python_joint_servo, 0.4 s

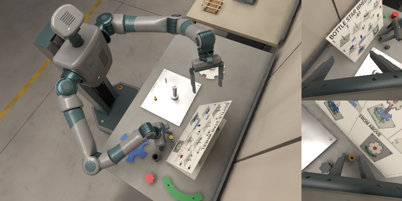R joints 57 46 -56 110 -120 80 25, 664 -221 22, 39 23 -89, 49 -87 -1, 44. L joints 88 19 -56 73 -100 92 -4, 774 45 283, 28 -40 -87, -82 -57 0, 128. Torso joints 641. Base. Camera 780 -458 1204, -25 33 -91, 91 39 -12
right.servo_j([0.996, 0.806, -0.986, 1.925, -2.090, 1.401, 0.436])
right.gripper.move(0.044)
left.servo_j([1.542, 0.332, -0.978, 1.278, -1.750, 1.600, -0.074])
left.gripper.move(0.128)
torso.move(0.641)
base.move(0.000, 0.000, 0.000)

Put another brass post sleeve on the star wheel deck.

right.servo_j([0.996, 0.804, -0.987, 1.922, -2.091, 1.401, 0.435])
right.gripper.move(0.000)
